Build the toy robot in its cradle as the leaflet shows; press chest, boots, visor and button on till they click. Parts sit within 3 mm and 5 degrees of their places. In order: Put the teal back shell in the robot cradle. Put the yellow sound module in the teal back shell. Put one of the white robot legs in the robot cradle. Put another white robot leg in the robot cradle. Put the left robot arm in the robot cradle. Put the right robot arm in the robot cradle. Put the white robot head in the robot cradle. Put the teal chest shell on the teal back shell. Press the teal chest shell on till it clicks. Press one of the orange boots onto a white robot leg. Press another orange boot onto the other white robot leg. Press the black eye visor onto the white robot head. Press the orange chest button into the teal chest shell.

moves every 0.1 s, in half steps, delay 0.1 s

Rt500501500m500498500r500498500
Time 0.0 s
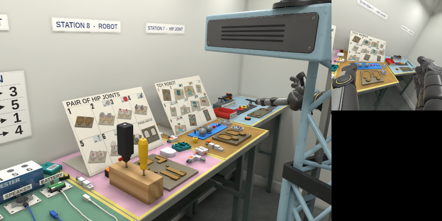C515 R618559519467507594589468533152t500408676i530590678m500590678r470590678e696456476

Rt500492495m500499499r500499499
Rt500501500m500488504r500484505
Rt500504501m500487504r500484505
Rt500507503m500487504r500484505
Rt500506502m500492501r500484503
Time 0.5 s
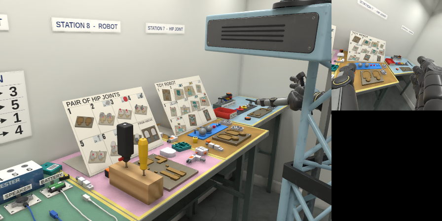C515 R618559519467507594589468533147t500408675i530590678m500579681r470576682e696456476

Rt500505502m500494501r500484503
Rt500505501m500495500r500484502
Rt500505501m500495500r500484501
Rt500505501m500495500r500484501
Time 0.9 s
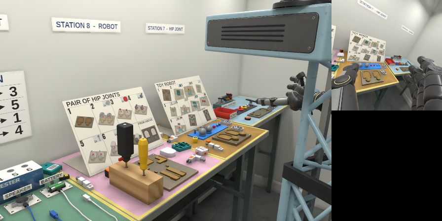C515 R618559519467507594589468533133t500414678i530590678m500571682r470557686e696456476

Rt500506501m500495500r500484500
Rt500506501m500495500r500484499
Rt500506501r500484499
Rt500506500m500496499r500484498
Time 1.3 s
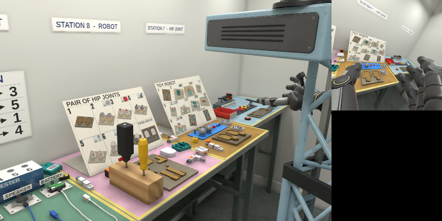C515 R618559519467507594589468533120t500421679i530590678m500565682r470538685e696456476

R494494501t500506500m500496499r500484497
R485486504498498500500t500506500m500496499r500484496
R471482506496490499500t500507500m500495499r500485496
R456484510492482501500t500508500m500495499r500485495
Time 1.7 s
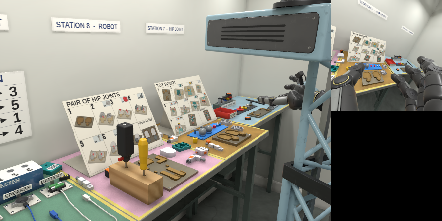C515 R616557520466508594588468534108t500428679i530590678m500559681r470519682e694452478

R446488512490476501500t500509500m500495499r500485495
R439490515486470498500t500509499m500495499r500486494
R437494515484466498500t500510499m500496499r500486493
R437498517484464498500t500510498m500496498r500486493
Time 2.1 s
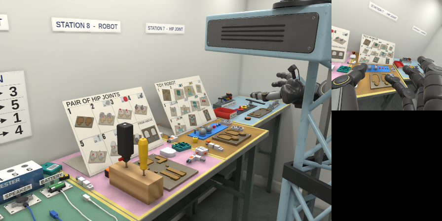C515 R603554523449515585580472553092t500438679i530590678m500553680r470501676e684440489

R439500517484462496500t500510498m500496498r500487492
R441502516485462494500t500507498r500489493
R439504515485464492500r500493494
R441506517485464492500t500502499r500495495
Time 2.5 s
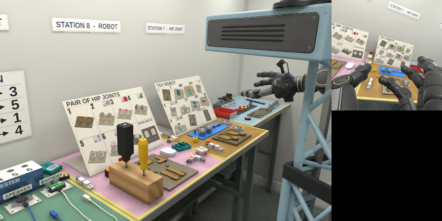C515 R590555526429525566562477575077t500448677i530590678m500549678r470486667e670427500

R441508517487464492500r500497495
R441508517487464490500r500497496
R441510516488464488500r500497495
R441512517490462488500r500497495
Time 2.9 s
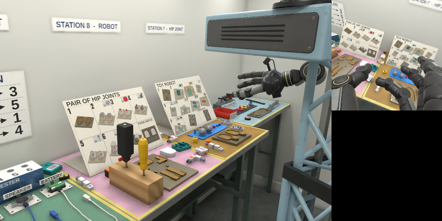C515 R577557529417535543539482590076t500449676i530590678m500549678r470481661e652419510

R441514517490462488500
R441516517490464486500r500498495
R441518516492464485500r500498495
R439518515494464485500r500498495
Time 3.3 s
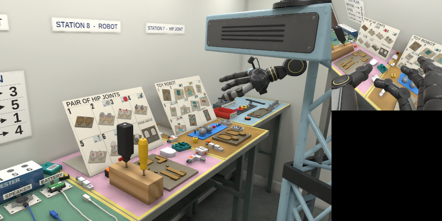C515 R564561532412545516511487599076t500449676i530590678m500549678r470478655e633415518

R439520517494464485500r500498495
R439524517494464485500r500498495
R437528517496464485500r500499495e399508527
R437532517496464483500r500499495e399512523
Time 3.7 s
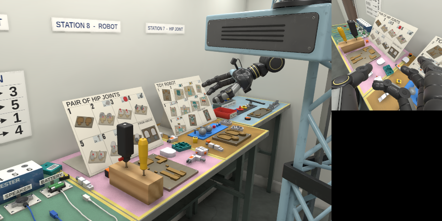C515 R551566536416554490483492598076t500449676i530590678m500549678r470476648e611415525

R437536517498464484500r500499495e392520522
R435540517498464484500r500499495e388528520
R435548515500466486500r500499495e390538518
R439554513502470486500r500499495e399546515
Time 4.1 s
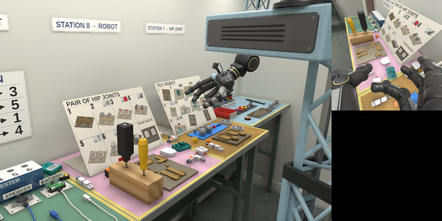C515 R537574539429562468457497590076t500449676i530590678m500549678r470474642e589421530

R448558510502476488500r500499495e415552514
R458560510501482490500r500499495e434552510
R471554508503488494500r500500495
R481546503502494498500r500500495
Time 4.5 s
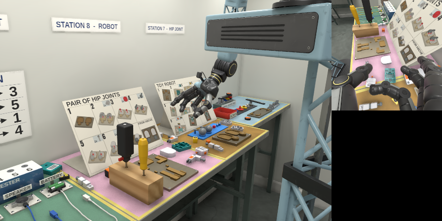C515 R527587541440567457442501582076t500449676i530590678m500549678r470473636e574433533

R490534502r500500495
R494524501r500500495
R496514499r500500495
Rr500500495
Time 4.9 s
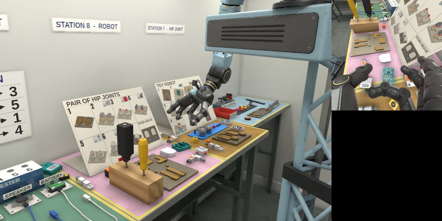C515 R525593542441568456441500581076t500449676i530590678m500549678r470473629e572438534

Rr500500495
Rr500501495
Rr500501495
R499504504r500501495
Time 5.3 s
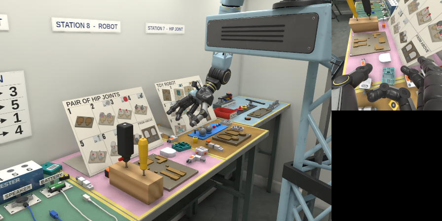C515 R525594542441568457441500581076t500449676i530590678m500549678r470474622e572438534

R499508508498500502500
R498524512497500504500
R496546512497500506500e510556512
R497560510497500504500e510572514
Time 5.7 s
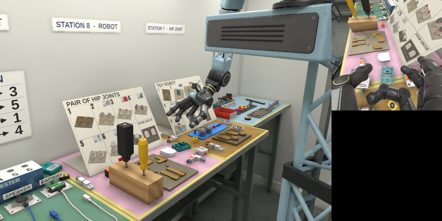C515 R524599544439566456441500581076t500449676i530590678m500549678r470475619e573445535

R499564508498500502500e504574511
R499558504500500502500e503562507
R500548500e503550505
R500534500e500532502
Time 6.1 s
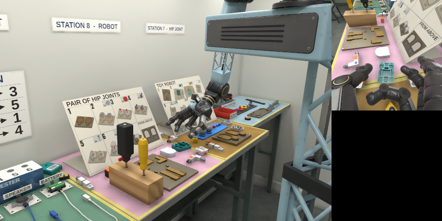C515 R524611545439564454440500580076t500449676i530590678m500549678r470475619e574459537

R500524500e500524502
R500514500e502510500
hold
hold
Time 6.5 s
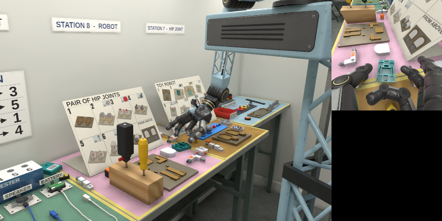C515 R524615545439565455441500581076t500449676i530590678m500549678r470475619e574462537

hold
R500502500
R500508500
R498516500
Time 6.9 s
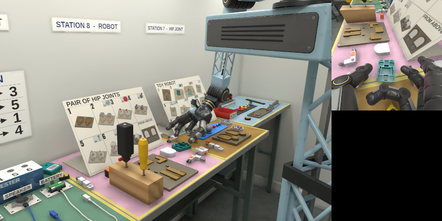C515 R524615545438565455441500581076t500449676i530590678m500549678r470475619e574463537

R498524500
R498530500
R500528500
R500524498
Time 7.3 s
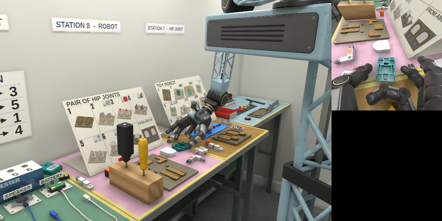C515 R524621545439564455441500581076t500449676i530590678m500549678r470475619e573468537

R500516500
R500510500
hold
hold
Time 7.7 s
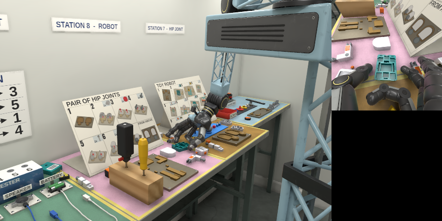C515 R524623545438565455441500581076t500449676i530590678m500549678r470475619e573471537

R500500500
hold
Rt500512500m500489500
Rt500514500
Rm500489500
Rm500493500
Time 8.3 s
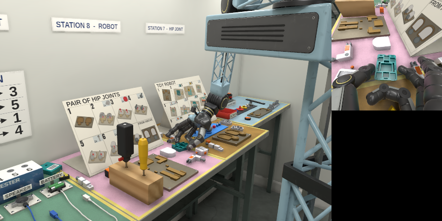C515 R524624545438565455441500581056t500460676i530590678m500539678r470475619e573471537

Rt500505500m500494500
Rt500506500m500490500
Rt500509499m500488499
Rt500510498m500487498
Rt500512497m500485497
Rt500513497
hold
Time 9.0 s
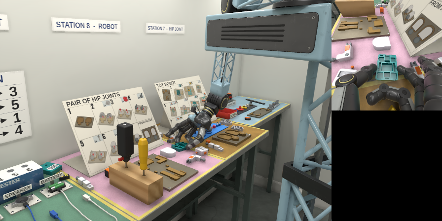C515 R524623545438565455441500581052t500462676i530590678m500538679r470475619e573471537

hold
R500488500e510488501
R500474498e508478503
R499464496
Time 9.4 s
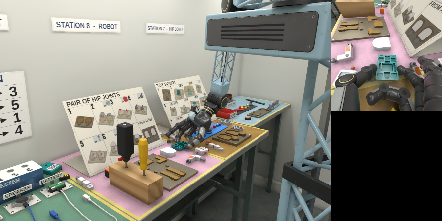C515 R524621545438565455441500581052t500463676i530590678m500538679r470475619e574468537

R496462489498504500500
R489460478498512500500
R486464461500520500500
R479470448500528502500e546454503
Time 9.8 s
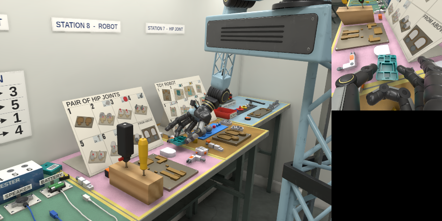C515 R522613540435565460448500585052t500463676i530590678m500538679r470475619e576458537

R476476442500534502500e568462502
R476484442500538500500e583478502
R479488440500538500500e591496501
R480488446500536500500e599510499
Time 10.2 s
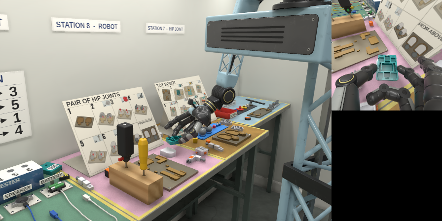C515 R516609529426564479472500596052t500463676i530590678m500538679r470475619e592453537

R483492451500532500500e596522496
R484496457500528502500e598538492
R484496461500526502500e588542491
R485496463498524502500e543534494
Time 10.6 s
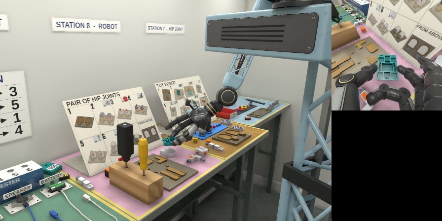C515 R512609520424564495494500600052t500463676i530590678m500538679r470475619e612460536

R485496465500522500500e481508503
R482502461500526500500e422500511
R478502454500532500500e403502512
R477502450500536500500e414522507
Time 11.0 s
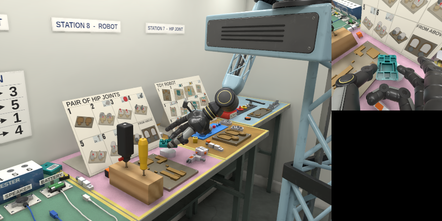C515 R508608511424564510513501599052t500463676i530590678m500538679r470475619e601461537

R478504444502538498500
R476506442502540498500
R474506442500540500500
R476508444500538500500
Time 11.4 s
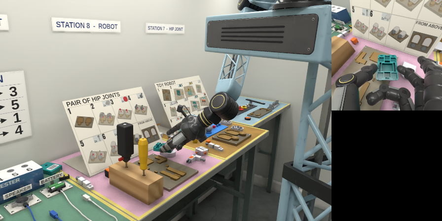C515 R503609500430565530540501592052t500463676i530590678m500538679r470475619e589472538

R477508450502534500500
R478510456502530500500
R480512459500526500500
R483514463502520500500
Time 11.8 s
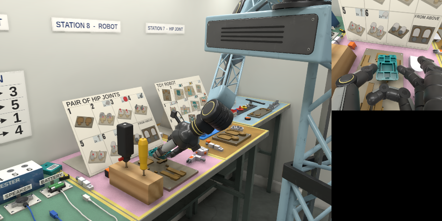C515 R499611491439565545559500581052t500463676i530590678m500538679r470475619e581489535

R486516470502514500500
R491518480500508502500
R495516491
R498512498
